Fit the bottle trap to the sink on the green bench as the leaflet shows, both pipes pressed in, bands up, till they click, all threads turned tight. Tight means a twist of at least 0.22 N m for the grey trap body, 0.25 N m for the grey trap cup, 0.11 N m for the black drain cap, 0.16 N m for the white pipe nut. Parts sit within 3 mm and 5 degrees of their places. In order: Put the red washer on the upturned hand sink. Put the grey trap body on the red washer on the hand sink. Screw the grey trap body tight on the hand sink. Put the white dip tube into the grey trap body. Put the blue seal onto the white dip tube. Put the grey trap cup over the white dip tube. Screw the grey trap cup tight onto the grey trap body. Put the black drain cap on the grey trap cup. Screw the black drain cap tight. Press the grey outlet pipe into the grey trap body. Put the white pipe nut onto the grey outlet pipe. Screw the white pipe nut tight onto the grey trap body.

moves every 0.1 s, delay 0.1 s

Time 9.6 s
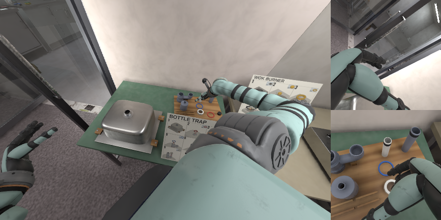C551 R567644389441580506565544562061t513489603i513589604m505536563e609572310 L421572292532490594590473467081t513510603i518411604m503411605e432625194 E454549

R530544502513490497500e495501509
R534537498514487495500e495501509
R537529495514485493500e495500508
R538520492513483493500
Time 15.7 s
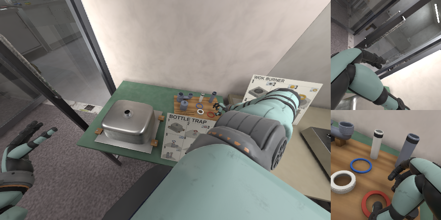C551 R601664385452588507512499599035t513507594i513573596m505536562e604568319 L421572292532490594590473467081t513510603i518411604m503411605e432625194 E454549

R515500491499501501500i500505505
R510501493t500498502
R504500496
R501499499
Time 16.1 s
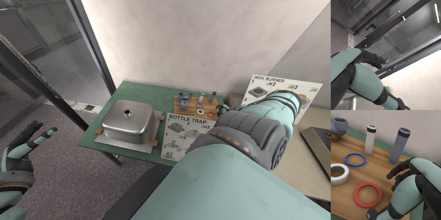C551 R605665382452587506513500599043t513501600i513578601m505536562e604569318 L420572292532490594590473467081t513510603i518411604m503411605e432625194 E454549

hold
hold
R493509504
R488518509501500499500
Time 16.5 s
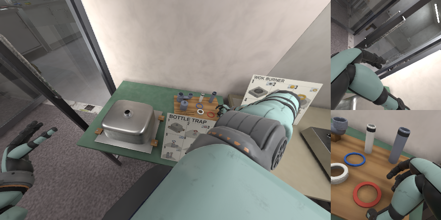C551 R605667383452587506513500599043t513501600i513578601m505536562e603572319 L421572292532490594590473467081t513510603i518411604m503411605e432625194 E454549

R488519509
R490516506
R491513503
R492511500
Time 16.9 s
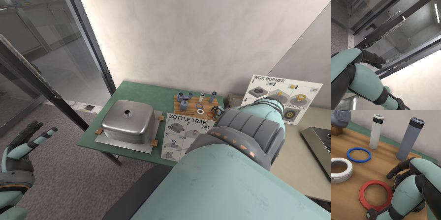C551 R600675386452587507513500599043t513501600i513578601m505536562e599581320 L421572292532490594590473467081t513510603i518411604m503411605e432625193 E454549

R495506499
hold
Rt499499501
Ri500498500
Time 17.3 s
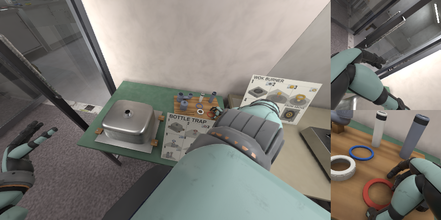C551 R600676387452588507513499599043t514502599i513579601m505536562e599582321 L421572292532490594590473467081t513510603i518411604m503411605e432625194 E454549

Rt499501499i500496497
R497504499t499504494i500491491
R497505499i500495494
R498505500t498505495i500496495
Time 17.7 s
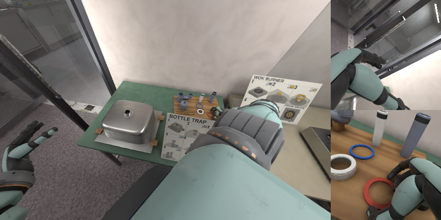C551 R599677386452588506513500599037t515505595i513571594m505536562e598583321 L421572292532490594590473467081t513510603i518411604m503411605e432625194 E454549

R500503500t498504501i500498500
R500503500t497504503i500495501m500500499
R500504500t497505501i501493498m500500498
Rt496506499i500494497
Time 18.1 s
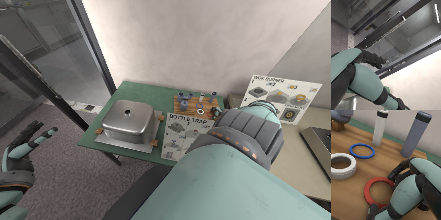C551 R600677387452588506513500599035t516505594i513570593m505536561e598584321 L421572292532490594590473467081t513510603i518411604m503411605e433625195 E454549

Rt496507499m500500498
hold
Rt495506500
hold
R499499500
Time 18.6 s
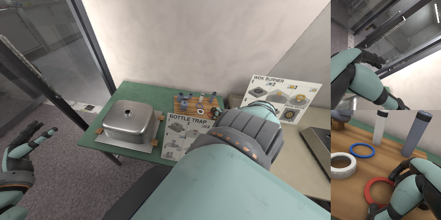C551 R600677387452588506513500599035t517505593i513569591m505536559e598584321 L421572292532490594590473467081t513510603i518411604m503411605e433625194 E454549

R499496500
R500493500m500500499
R500490499
R499488498t500506499i501495499
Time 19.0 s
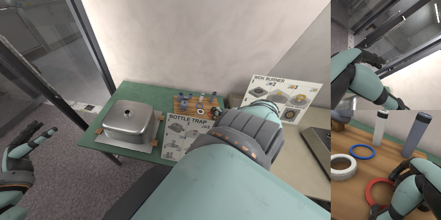C551 R599676386452588507513500599034t512506593i513569591m505536559e599581320 L421572292532490594590473467081t513510603i518411604m503411605e432625193 E454549

R499488498
R499486499t501508499i501493499m500501499
R500483499m500501498
R501479499t501509499i501492499
